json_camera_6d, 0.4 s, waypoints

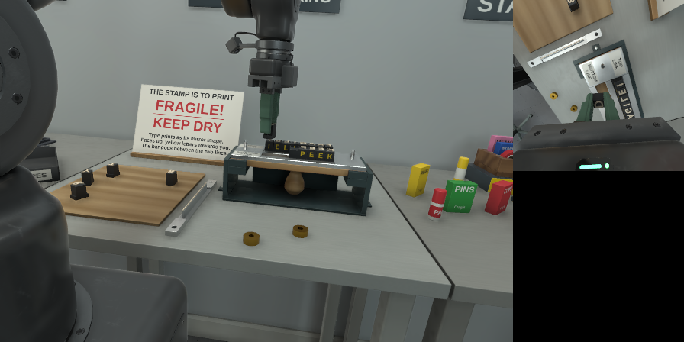R 23 -88 616, -7 95 30, 41 -25 88, 18. Base. Camera 251, 6 -95 -31
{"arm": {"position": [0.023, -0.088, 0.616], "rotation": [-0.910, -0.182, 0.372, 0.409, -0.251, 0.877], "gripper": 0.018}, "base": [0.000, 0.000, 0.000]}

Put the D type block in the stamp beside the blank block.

{"arm": {"position": [0.054, -0.077, 0.622], "rotation": [-0.988, -0.107, 0.112, 0.139, -0.295, 0.945], "gripper": 0.011}, "base": [0.000, 0.000, 0.000]}
